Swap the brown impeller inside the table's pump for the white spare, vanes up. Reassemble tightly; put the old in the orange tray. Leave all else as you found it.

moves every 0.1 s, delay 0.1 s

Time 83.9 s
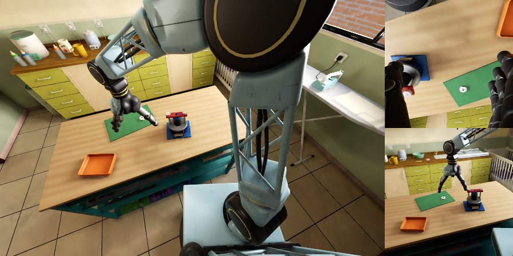C552 R429627357500600500400500496152t500408676i530590678m500590678r470590678e519509302

hold
R501500501500503500500t500503500i500497500m500497500r500497500
R501500501500507500500t500507500i500493500m500493500r500493500
R502499502500512500500t500510500i500490500m500490500r500490500
R502498502500517500500t500510499i500490499m500490499r500490499
R503498503500521500500t500509499i500490499m500490499r500490499
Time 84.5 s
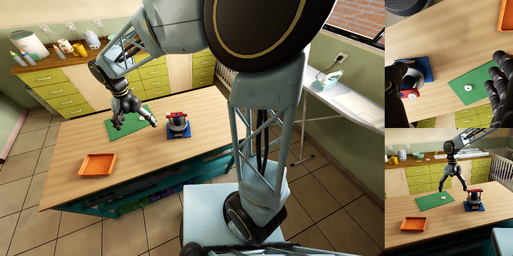C552 R429627357500600500400500509141t500416677i530581679m500581679r470581679e519509302

R503499503500522500500t500507500i500490500m500490500r500490500
R504499504500522500500t500506500i500490500m500490500r500490500
R505498505501522500500t500507500i500490500m500490500r500490500
R506498506501522500500t500507500i500489500m500489500r500489500
R506497507500521500500t500508499i500489500m500489500r500489500
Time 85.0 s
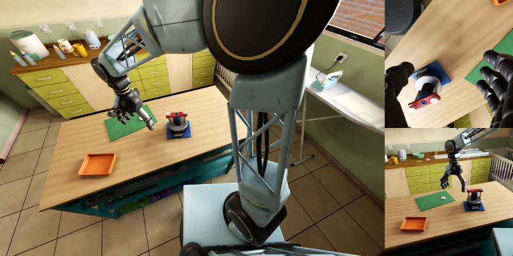C552 R431626359500600500412500547114t500427676i530565678m500565678r470565678e518508301

R506498508500522500500t500508499i500489500m500489500r500489500
R507498509500522501500t500509500i500489500m500489500r500489500
R508498509500522501500t500509500i500489500m500489500r500489500
R509497509500522500500t500510500i500488500m500488500r500488500
R509498511500522500500t500511500i500488500m500488500r500488500
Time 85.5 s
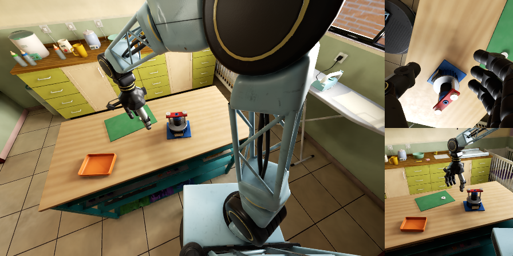C552 R435625364500600500437500578085t500439676i530548678m500548678r470548678e519508300

R509498511500521500500t500510500i500488500m500488500r500488500
R510499512500521500500t500510500i500489500m500489500r500489500
R510499512500522500500t500511500i500490500m500490500r500490500
R510500512500522500500t500511500i500495500m500495500r500495500
R511500512500522500500t500512500i500496500m500496500r500496500
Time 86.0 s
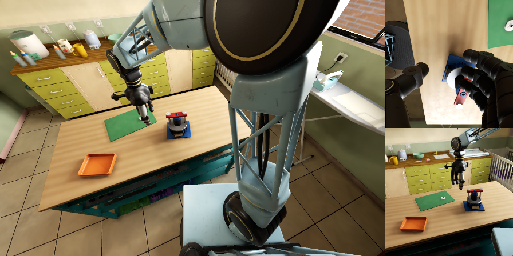C552 R440624370500600500472500596054t500454676i530531678m500531678r470531678e519508300

R511501513500522500500t500512500
R511502513500522500500t500501500i500499500m500499500r500499500
R511502513500522500500t500508498i500495499m500495499r500495499
R511502512500522500500t500502500i500499500m500499500r500499500
R510503512500522500500t500505500i500501500m500501500r500501500
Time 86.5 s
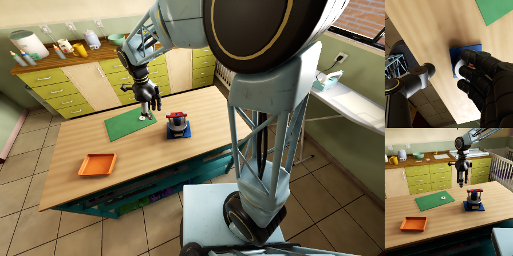C552 R445625376500600500512500599038t500465675i530527678m500527678r470527678e519508301

R510504512500522500500t500503500i500499500m500499500r500499500
R510505512500522500500t500512497i500495499m500495499r500495499
R511505512501521500500t500502500i500501500m500501500r500501500
R510506512501521500500
R510506511500522500500
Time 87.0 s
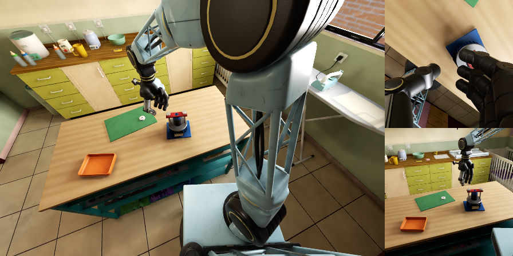C552 R451628383499600500550500587030t500473675i530526677m500526677r470526677e518509302

R509507511500522500500
R509507510500522500500
R508507509500522500500
R508507509500522500500
R507507509500522500500
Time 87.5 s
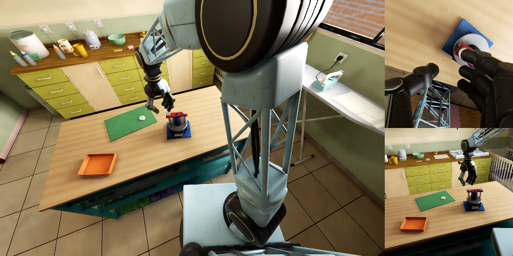C552 R455631388500600500580500560034t500470676i530528678m500528678r470528678e517510304

R506507508500522500500
R506506506500522500500
R506506505500522500500
R505505505500522500500
R504505505500522500500
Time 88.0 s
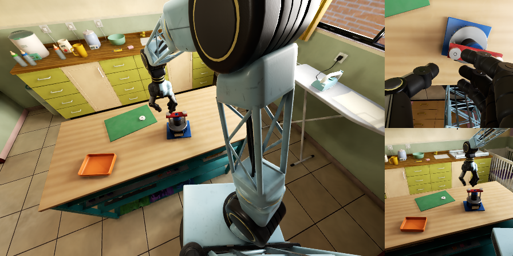C552 R458635392500600500597501524034t500470676i530528678m500528678r470528678e515511306

R503505504500521500500
R503504503500522500500
R502503503500521500500
R502503503500519499500
R502502502500514499500
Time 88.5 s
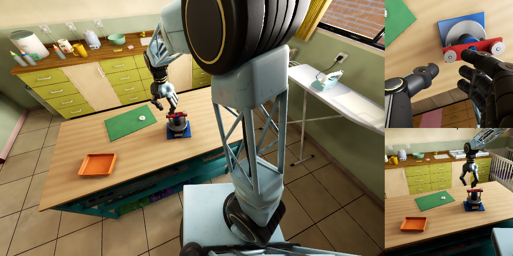C552 R460637394500600500599500485034t500470676i530528678m500528678r470528678e512512306

R501502501500508500500
R501501500500504500500
hold
hold
R500500500
R500505502t500501500
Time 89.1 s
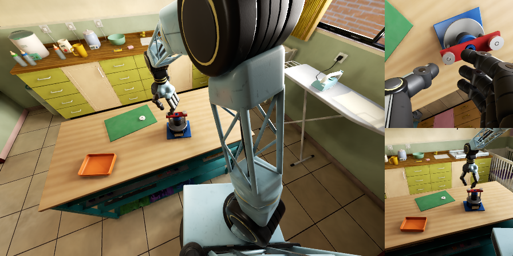C552 R460638394500600499596500474034t500470676i530528678m500528678r470528678e511512306

R501511503501500501500t500504499i500498500m500499500r500499500
R501519503t500501500i500500501m500500501r500500501
R501522501t500499500
R500519500
R500513500
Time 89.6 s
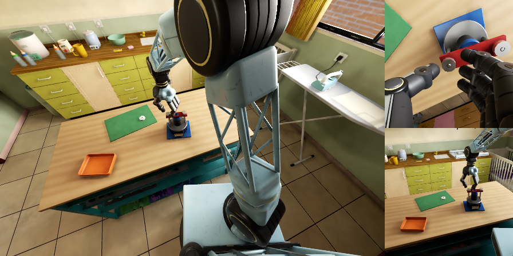C552 R460644395499600500596501474033t500472675i530528678m500528678r470528678e509514309

R501507500
R500506500
hold
hold
R500503500500501500500i500499500m500499500r500499499
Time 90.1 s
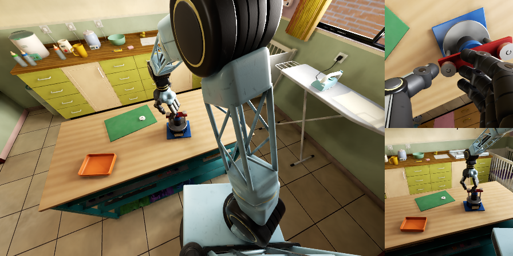C552 R460648395500600501596500474034t500471675i530527678m500527678r470528679e507515310

R500502501500503500500i500499500
R499500501500507501500r500499500
R499499501500513501500i500501500
R500498500500527501500m500500501
R501497500500539501500i500499500r500499500
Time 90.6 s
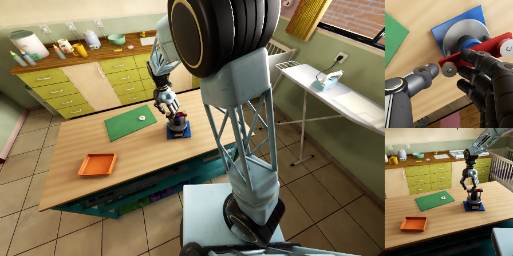C552 R460648395500600500593500464033t500471675i530527678m500527678r470527678e507515310

R500497500500538501500i500499500
R500499501500528500500t500505499i500497499m500496499r500496499
R500500501500516500500t500501500i500498500m500498499r500498500
Rt500502500m500497499r500498500
R501499499500501500500t500508498i500495499m500494499r500495499
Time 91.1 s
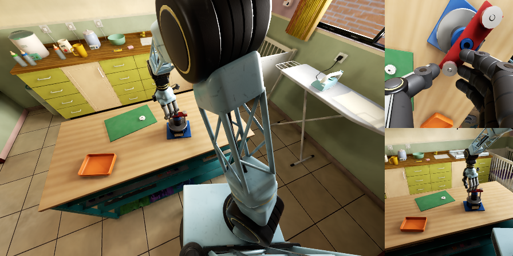C552 R460647396500600500561501421029t500473675i530525678m500525678r470524678e503516307

Rt500514496i500492498m500492498r500492498
R500500500t500498501i500500501m500501500r500500501
Rt500495502i500500501r500499501
Rt500497502i500502501m500499500r500502501
R501501500t500507498i500497499m500495499r500496499
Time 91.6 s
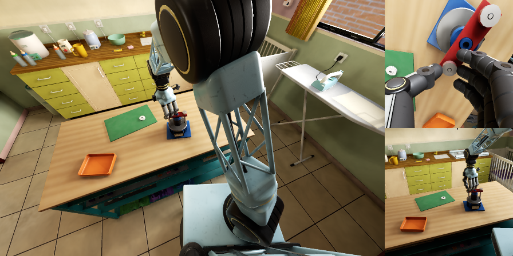C552 R460647396500600501561501420026t500476675i530521678m500524678r470521678e503515307

Rt500516495i500493498m500491498r500493498
R500501501499499500500t500518493i500491497m500489497r500491497
hold
R501501500500498500500t500516494i500494498m500486496r500494498
R501501499500497500500
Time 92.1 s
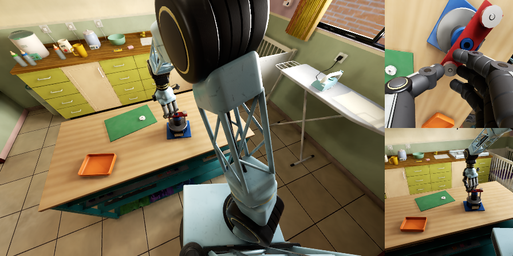C552 R460647396500600500561500421020t500481674i530514675m500524678r470513675e503516308

R501501499500496500500t500514495i500498500m500485496
R501502499500494500500t500513495r500499500
R501501499500492500500t500512496r500501501
R501501499500489500500t500510497i500501501m500486497
R501502499500487500500t500509497i500502501m500489497r500502501
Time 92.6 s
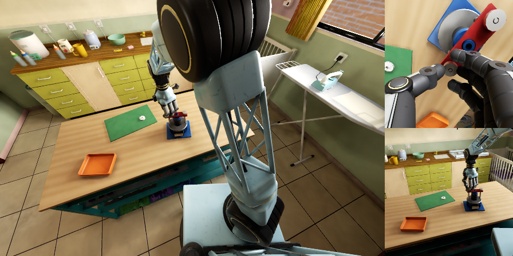C552 R460647396500600500568500427020t500481674i530510675m500524678r470509675e504516308

R501502499500485500500t500507497i500502501r500502501
R501502499500486500500t500505498i500503501m500491497r500503501
R501502499500488500500t500504499i500503501m500492498r500503501
R501502499500492500500i500503501r500503501
Rm500491497
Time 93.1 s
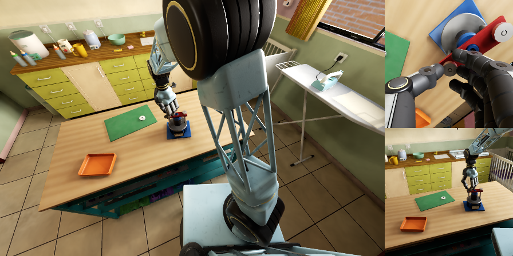C552 R460647396500600500583500444021t500480675i530513676m500523678r470512676e505515309

Rt500506498i500501500m500491498r500501500
hold
R500502500500499499500t500507498i500499500m500491498
R500502500500493499500r500499500
R501501500500484500500m500490497
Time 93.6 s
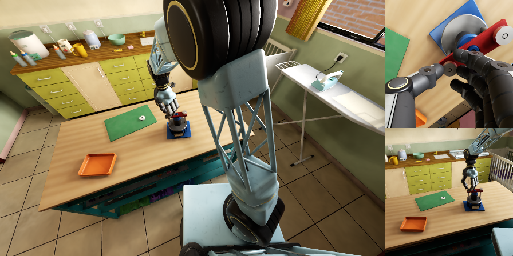C552 R460647396500600500586500448021t500479675i530515677m500523678r470514677e506515309

R501501499500471500500t500506498m500491497
R501501499500460500500t500505498i500501500m500492498r500501500
R501501499500454500500
R501501499500453500500t500504498
R501501499500452500500t500506498m500491497
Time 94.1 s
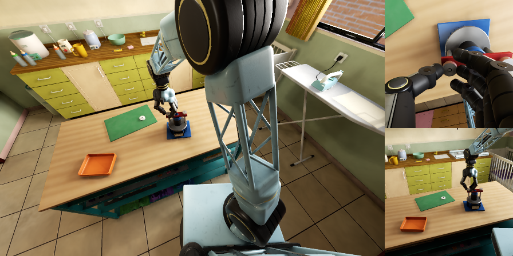C552 R460647395500600500600500507021t500479675i530515677m500523678r470514677e509515311

R501501500500452500500t500508498i500499500r500499500
R501501500500452500500t500510497i500498499m500490497r500498499
R501501500500453500500
R501501500500453499500
R501501500500453499500t500508497
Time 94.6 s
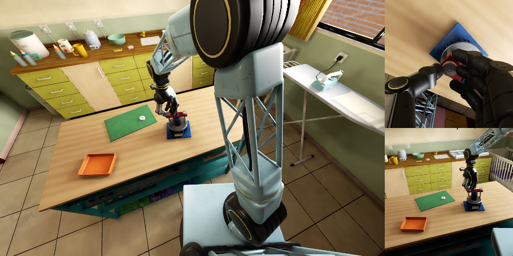C552 R460647395500600500561500579020t500479675i530514676m500523678r470513676e515514315

R501501500500452500500
R501501500500452500500
R501501501500452500500i500500501r500500501
R501501501500453500500
R501501501500453500500
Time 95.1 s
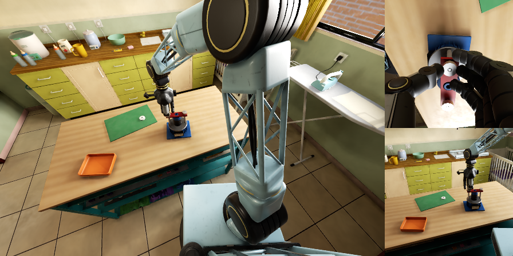C552 R461647395500600500480500598020t500479675i530514676m500523678r470513676e520515318

R500501501500452500500t500507498
R500501501500452500500t500506499i500501500m500492498r500501500
R500501501500453500500t500505499
R500501501500453500500t500504499i500502500r500502500
R500502501500452500500m500493498
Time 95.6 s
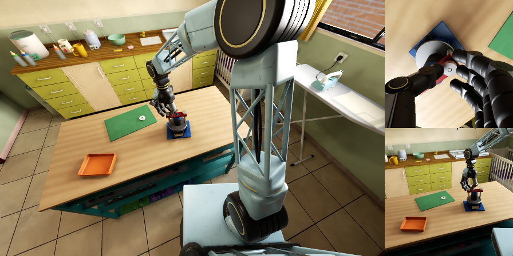C552 R461647395500600500414500551021t500479676i530514677m500523679r470514677e525515322

R500502501500452500500t500503499
R500501500500452500500m500492498
R500501500500453500500t500504498
R500502500500453500500t500506498m500491497r500499500
R500502500500452500500i500499500
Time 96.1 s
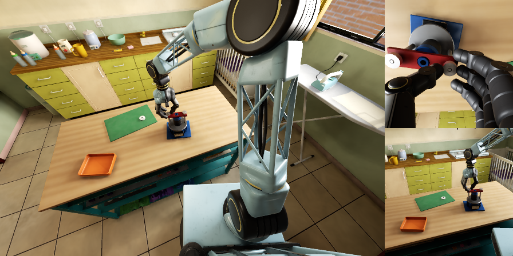C552 R461647395500600500405500469021t500479675i530516677m500523679r470515677e531517326

R500501500500451500500t500507498m500490497r500498500
R500501500500450500500t500508497i500498499
R500502500500450500500t500508498i500499500e518509516
R499502500500450500500t500507498
R500501500500451500500
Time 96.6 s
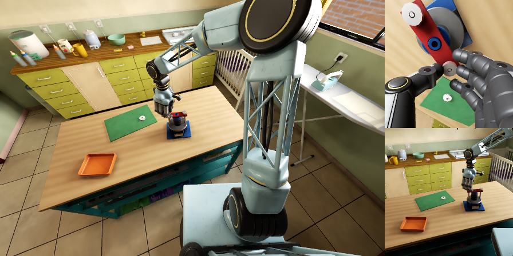C552 R461647396500600500463500407020t500479675i530514677m500523678r470513677e539520333

R500502499500451499500t500505499i500501500m500492498r500501500
R500502499500450499500t500504499
R500502499499450500500t500504499r500502500
R500502500499456500500t500502499m500496499r500501500
R500502500500467500500t500501500i500499500m500501500r500499500
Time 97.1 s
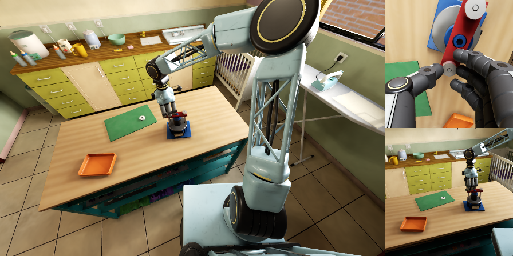C552 R460647396500600500548500412021t500478676i530515677m500523678r470514677e548525340

R500502499500480500500t500499500i500500501r500499500
R500502499500491500500i500501500r500501500
Rt500499500m500501500
Rt500499500i500502500r500502500
Rt500495500i500506500m500505500r500505500
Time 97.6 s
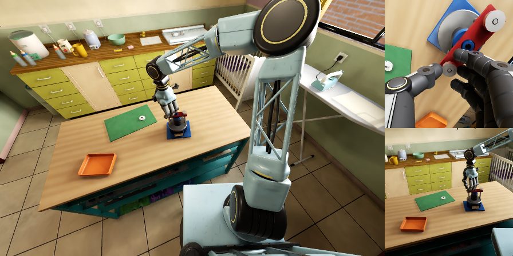C552 R460647396500600500568500427025t500477676i530516677m500525679r470515677e551527344

R500500500500502500500t500492500i500510501m500506500r500511501
R500499500500510500500t500492500m500504500
R500499500500521500500t500497500i500506501m500500499r500507501
R501499499500534500500m500498499
R500500499500544500500t500501500m500498500
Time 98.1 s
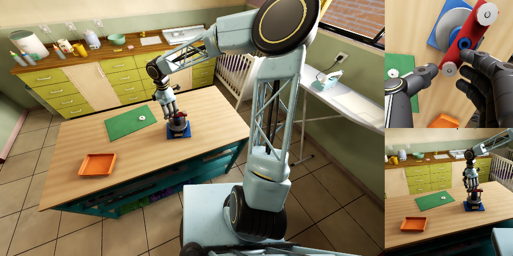C552 R460647395500600500551500414036t500469676i530526678m500529678r470526678e549526342

R500499500500548500500r500501500
R500499500500548500500t500501500
R501499500500548500500
R501500499500549500500
R500500500500549500500
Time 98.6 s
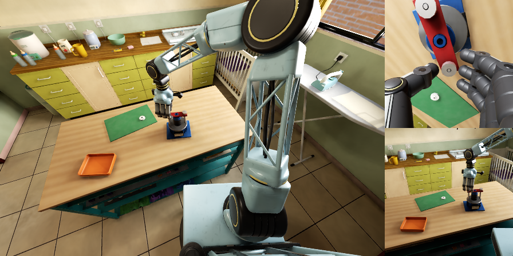C552 R461647395500600500468500405034t500470676i530526678m500527678r470527678e541521335

R500500500500549500500
R500499500500548500500
R501500499500548500500
R501500500500548500500
R500500500501548500500
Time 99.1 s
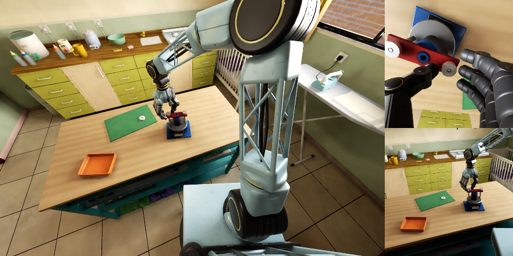C552 R461647395500600500407500464034t500470676i530526678m500527678r470527678e533518328

R500500500501548500500
R500500499500547500500
R500499500500546501500
R500499500500546501500
R500500499500547500500
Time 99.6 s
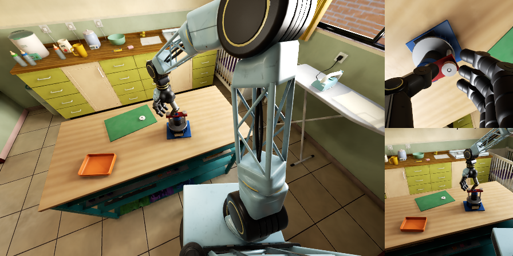C552 R460647395500600500412500547034t500471676i530526678m500527678r470527678e527516323

R500500499500547500500
R500500500500546500500
R500500500500546500500
R500500500500546500500
R500500500500547500500
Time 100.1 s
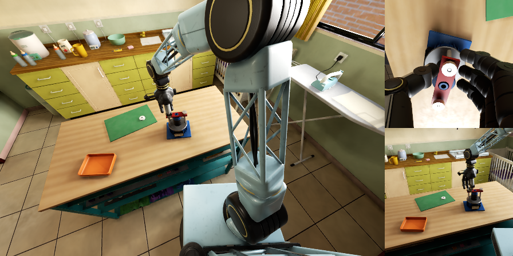C552 R460647395500600500477500597034t500470676i530526678m500527678r470527678e521515319

R500499500500547500500
R500500500500546500500
R500500500500546500500
R500500500500547500500
R500500500500547500500
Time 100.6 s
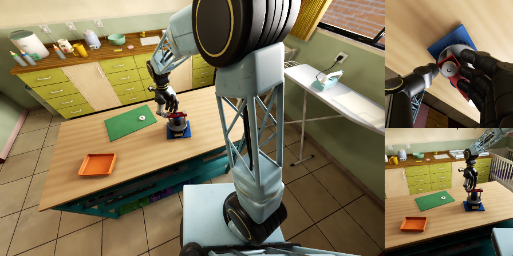C552 R460647395500600500557500582034t500471676i530526678m500527678r470527678e516515315

R500500500500546500500
R500500500500546500500
R500500500500547500500
R500500500500547500500
R500500500500546500500
